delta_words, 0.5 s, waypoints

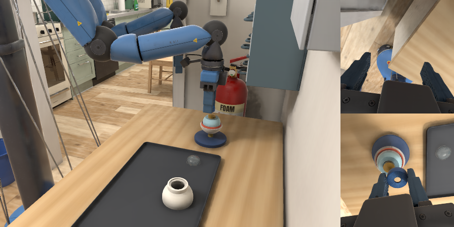R 123 341 791, -1 100 0, -31 0 -95, 37. L 31 304 1128, 0 100 0, 6 0 -100, 94. Base. Camera 473, 0 42 91, 100 0 0

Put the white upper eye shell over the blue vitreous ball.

R right 13 down 11 away 13 tipaway 0 close 4 L right 0 B500500500
